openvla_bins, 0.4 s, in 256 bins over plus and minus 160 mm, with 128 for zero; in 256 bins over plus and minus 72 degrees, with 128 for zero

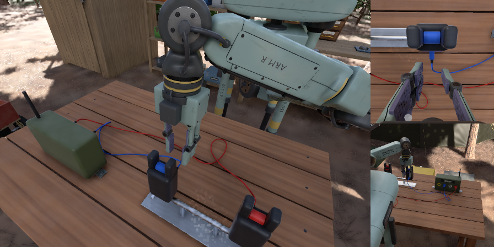R -13 55 397, -6 79 61, -87 -34 35, 35. Base. Camera 434, 4 -77 -63

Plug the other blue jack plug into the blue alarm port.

155 74 141 128 128 128 117 128 128 128
